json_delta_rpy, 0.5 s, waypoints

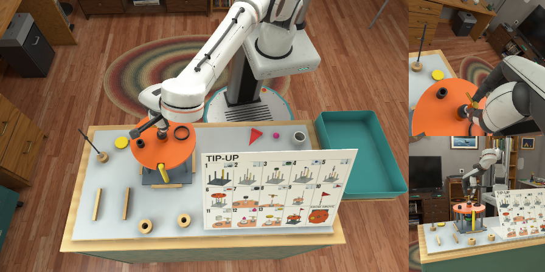R 487 -545 228, 1 -3 -100, -93 -37 0, 1, tips 21 51 176, 22 84 177, 9 64 89, -14 61 80, -31 59 73. Camera 920 -484 892, -48 9 -87, 20 98 -1

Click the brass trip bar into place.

{"arm": {"position": {"x": 0.3, "y": 0.6, "z": -3.0}, "grip": 0.00, "thumb": {"thumb_x": 0.1, "thumb_y": -0.7, "thumb_z": -0.1}, "index": {"index_x": 0.0, "index_y": 1.0, "index_z": 0.0}, "middle": {"middle_x": -0.1, "middle_y": 0.0, "middle_z": -0.2}, "ring": {"ring_x": -0.1, "ring_y": -0.4, "ring_z": 0.2}, "little": {"little_x": 0.8, "little_y": -0.4, "little_z": 0.0}}}
